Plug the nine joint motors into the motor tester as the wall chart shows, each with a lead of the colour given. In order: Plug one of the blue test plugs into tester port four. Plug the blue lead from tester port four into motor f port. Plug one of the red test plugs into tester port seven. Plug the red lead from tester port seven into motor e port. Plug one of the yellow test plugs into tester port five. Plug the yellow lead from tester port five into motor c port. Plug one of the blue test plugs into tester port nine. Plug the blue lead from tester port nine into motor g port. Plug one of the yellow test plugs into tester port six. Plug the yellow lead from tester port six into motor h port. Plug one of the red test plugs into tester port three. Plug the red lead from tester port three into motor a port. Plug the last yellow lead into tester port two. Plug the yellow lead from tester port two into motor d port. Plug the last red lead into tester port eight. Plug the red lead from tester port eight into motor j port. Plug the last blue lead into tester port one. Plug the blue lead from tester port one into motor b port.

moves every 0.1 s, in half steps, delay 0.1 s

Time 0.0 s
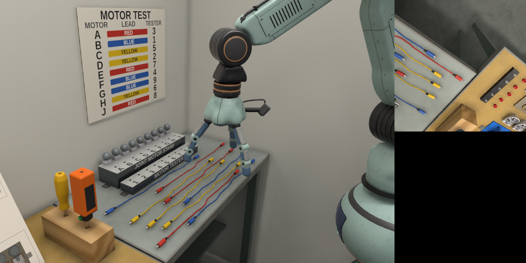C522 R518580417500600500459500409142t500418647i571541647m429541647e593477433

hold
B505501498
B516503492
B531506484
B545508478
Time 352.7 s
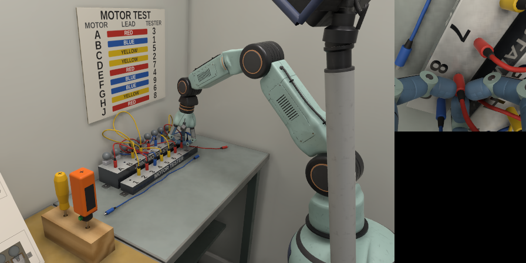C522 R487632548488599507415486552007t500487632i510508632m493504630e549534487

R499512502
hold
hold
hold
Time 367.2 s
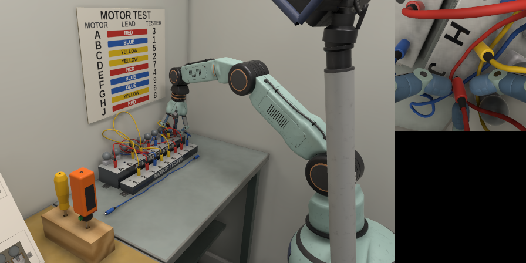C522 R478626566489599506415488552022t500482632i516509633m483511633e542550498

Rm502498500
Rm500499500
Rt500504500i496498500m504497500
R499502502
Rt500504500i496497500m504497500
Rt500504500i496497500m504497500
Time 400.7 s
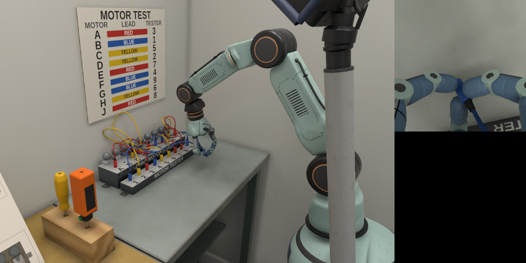C522 R509627520522597500403522499009t500488641i511505632m488505632e554523473

R425444475500520527500
R423448472502520528500
R419456470503520526500
R417460469505520527500
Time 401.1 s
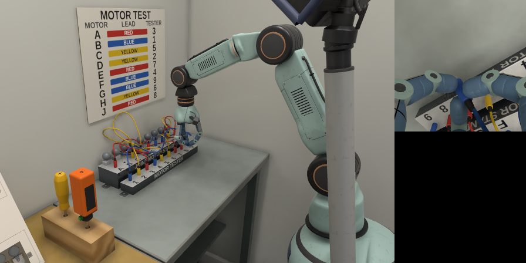C522 R492615515503600500401503514009t500488641i511505632m488505632e557520469

R414464466505520527500
R415466464506520525500
R415466464508520526500
R414470466509520527500
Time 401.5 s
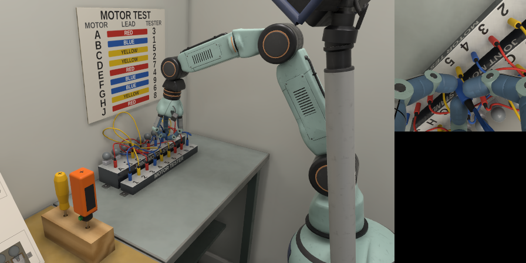C522 R473607507485599505406484529009t500488641i511505632m488505632e556520465

R411476469509520527500
R409488472510520525500
R415508479511518523500
R423526485510516520500
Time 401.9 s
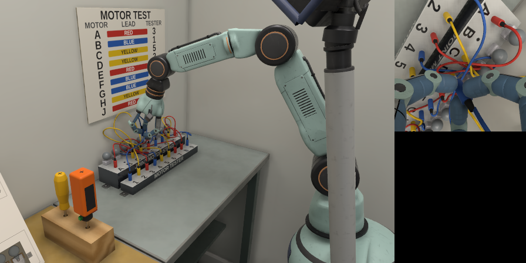C522 R453602501469594516416465541009t500488641i511505632m488505632e552521462

R447538495508510515500
R467544500505506509500
R483548503
R492548503
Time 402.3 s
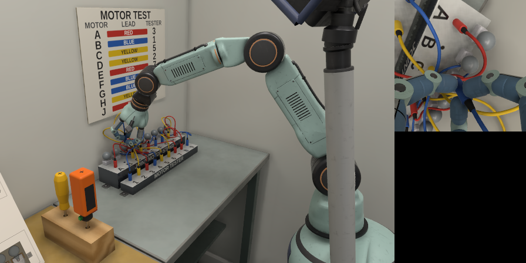C522 R440610499460589524424454546009t500488641i511505632m488505632e544526462

R496546503502500501500
R498536504
R499520502
hold
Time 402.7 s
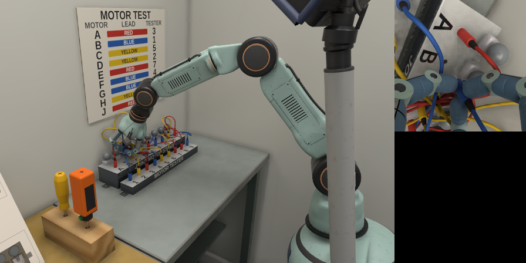C522 R439618499460588525425453546009t500488641i511505632m488505632e541528463

R500502500
hold
hold
hold
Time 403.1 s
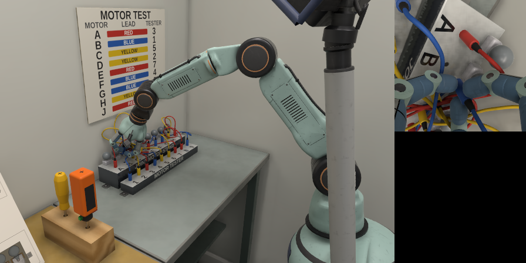C522 R439619499460588525425453546009t500488641i511505632m488505632e541529463

R502512501499498502500
R502524501500498504500
R501526503
R500522500
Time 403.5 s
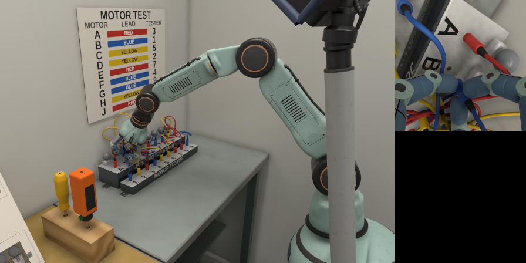C522 R439622499458588524425452545009t500488641i511505632m488505632e541529463

R500512500
hold
hold
hold
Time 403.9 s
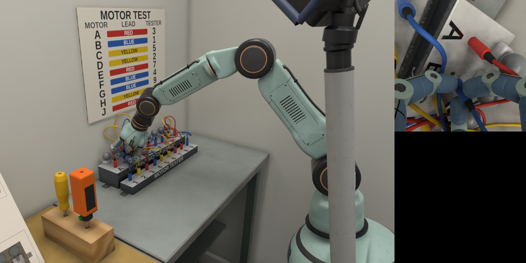C522 R439624500458587524425451545009t500488641i511505632m488505632e540529463

hold
hold
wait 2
R498506499
R498510499
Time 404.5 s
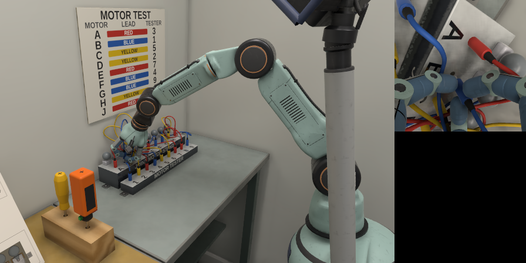C522 R439624500458587524425451545009t500488641i511505632m488505632e540530463

R498510499
R500510500
R500512500
R499512502
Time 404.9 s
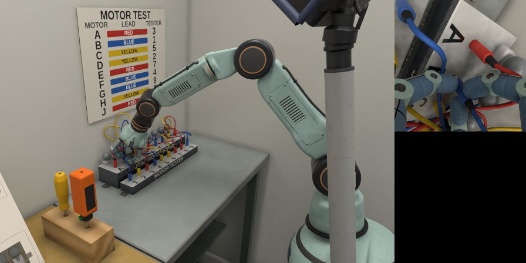C522 R439625499458587524425451545009t500488641i511505632m488505632e540530463

R499512502497500496500
R500514500496500494500
R498516499496500494500
R498518499496500494500
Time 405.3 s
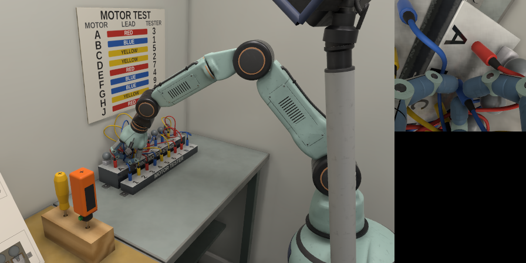C522 R439626499459588523425453546008t500489641i511505632m488506632e539531464

R500516500496500494500
hold
hold
R497514501496500494500t500500493i500501501m501500501
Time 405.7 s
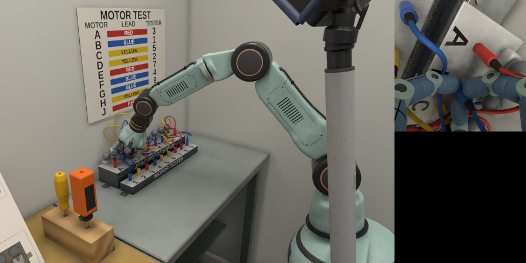C522 R439627499462590522423456547008t500489641i511506632m488506632e538532464

R496512503493500486500t500491491i504504501m496503501
R493508505487500476500t500491489i505504501m496503501
R490502506482500472500t500491493i504504500m496503500
R490500506482500472500t500495496i503503500
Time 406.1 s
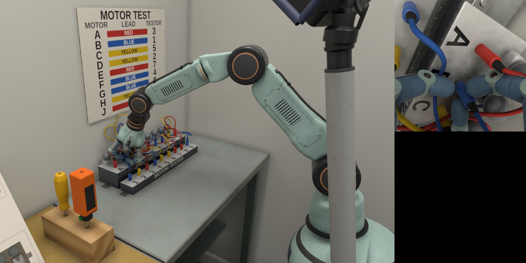C522 R439627500470594518420466549017t500483631i514508633m486508632e535535465

R493498505485500475500t500500502m497503501
R494498504490498484500t500503504
R496498503494498490500t500503504
R496498503496500494500t500502502
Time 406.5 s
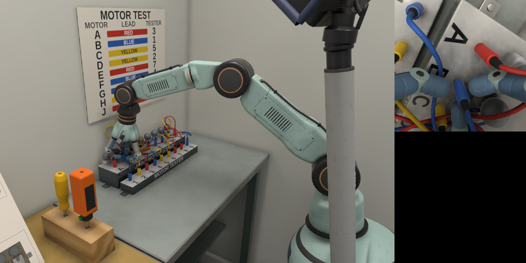C522 R438627500487599507415485551021t500481631i516509632m484509632e526546469

R496500503
Ri501502501m499502501
hold
Rt500504500i497499501m503499501
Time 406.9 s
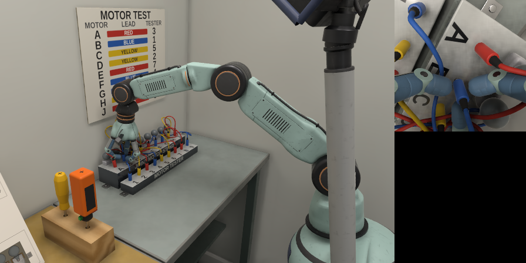C522 R438627500489599506415488551020t500482632i516509632m484509632e526547469

Ri496498500m504498500
R495502502t500504500i496498500m504497500
Rt500504500i495498500m505497500
Rt500499500i496498500m505498500
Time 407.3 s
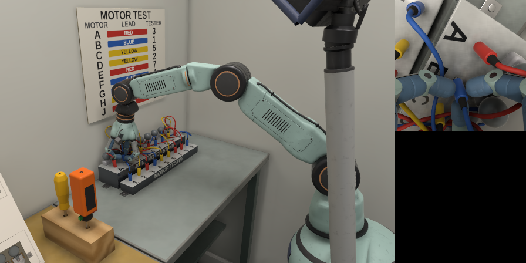C522 R438626500489599506415488551013t500486632i513507633m487507633e525547469

Ri499500500m505498500
Rt500504498i495497496m505498496
R500506500t500511494i487493489m513494489
R501508498t500516489i480489482m519490481
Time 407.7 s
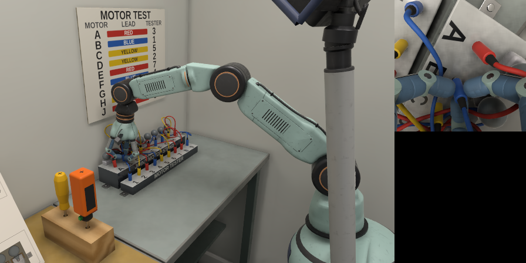C522 R438627500489599506415488551009t500486632i511506633m490505633e525548469

R500510500t500517488i479488480m520489480
R497514501i480488481m520489481
R497516501i480488482
R497520501
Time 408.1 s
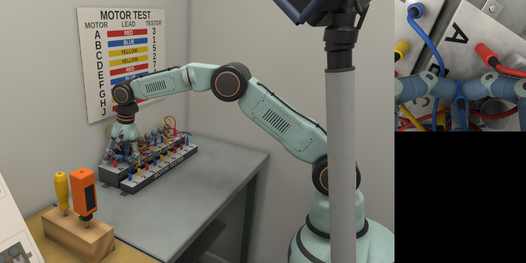C522 R438627500489599506415488551007t500487632i509506631m491505631e526547469

R497522501
R497524501
R497520501
hold
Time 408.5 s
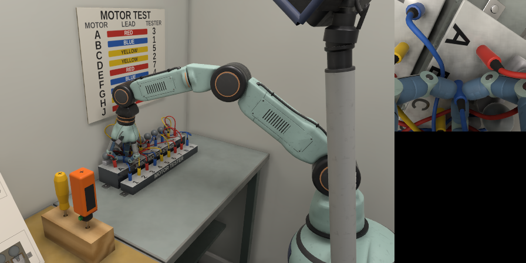C522 R438628500489599506415488551007t500487631i509506631m491505631e525547469

R497518501
hold
R497516501t500516489m519489482
R497512501t500508495i489493491m511494491
R497506501t500492503i507504504m493504504
R497500501t500480507i522512508m478513508
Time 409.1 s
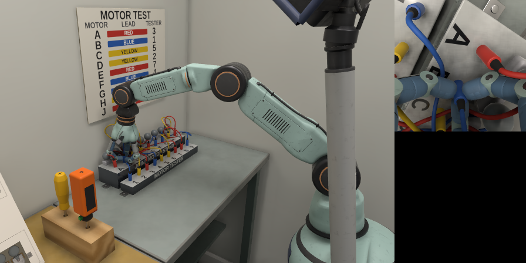C522 R438628500489599506415488551007t500487632i509506631m491505631e525547469

R499494502500502500500t500476507i525515509m475515509
R500478500t500480504i525515506m475515506
R500464500500500500500i522516504m476515505
R504454497t500494499i520515501m477514503
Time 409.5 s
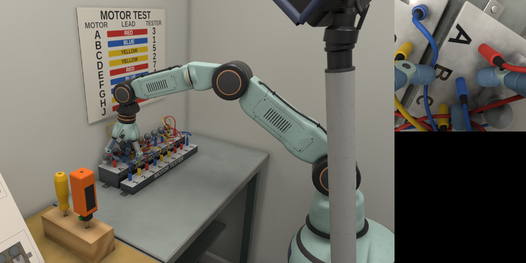C522 R439626500489599506415488552047t500462639i527513639m475513637e526546469

R512450493t500499499i517513500m480512502
R530438479t500503500m483507502
R551432467
R572452457t500503500i500499500m495500500
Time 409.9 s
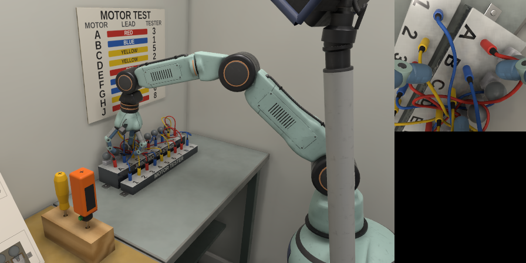C522 R444615497489599506415487551077t500461638i542526640m456527641e531539467

R581474452t500501501i491494500m501497500
R582478448t500499501i489493500m508494500
R581472450i492495500m512494499
R581462450m510495499
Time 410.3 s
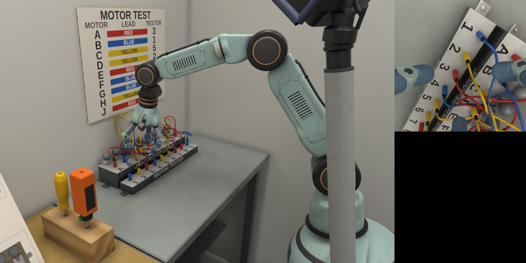C522 R461608486488599506415487552068t500462639i535521640m458523641e547524461

R576456452m507497499
R576454452
R576452452
R575452454
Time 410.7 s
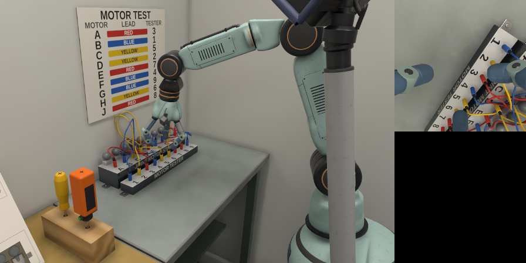C522 R481597475488599506415487552060t500462639i533519640m467519640e570511454

R572456457
R557466465
R541476475
R525484485
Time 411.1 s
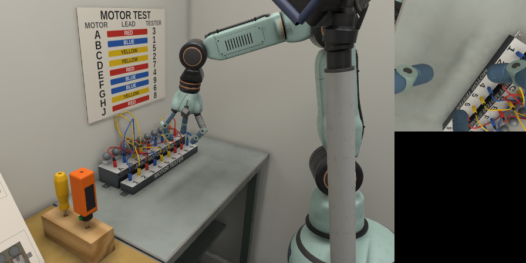C522 R493590468488599506415487552060t500462639i533519640m467519640e583508452

R514490489
R507496495
hold
hold
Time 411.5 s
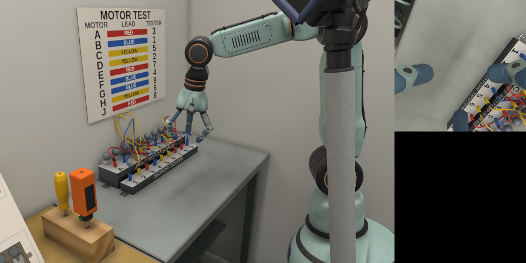C522 R496588466489599506415487552060t500462639i533519640m467519640e587507451

hold
hold
hold
hold
